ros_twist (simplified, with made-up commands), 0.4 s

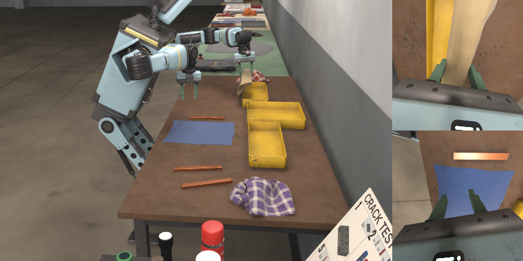R 326 -306 140, 0 -1 -100, 96 28 0, 50. L 590 127 148, 11 0 -99, -99 0 -11, 51. Base. Camera 591 -2139 701, -12 92 -37, 99 12 -1

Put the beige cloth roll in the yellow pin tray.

right_twist: {linear: {x: 0.000, y: 0.000, z: 0.000}, angular: {x: 0.00, y: 0.00, z: 0.00}}
right_gripper: {position: 0.050}
left_twist: {linear: {x: 0.118, y: 0.031, z: -0.021}, angular: {x: -0.01, y: -0.13, z: 0.00}}
left_gripper: {position: 0.041}
cmd_vel: {linear: {x: 0.000, y: 0.000}, angular: {z: 0.000}}
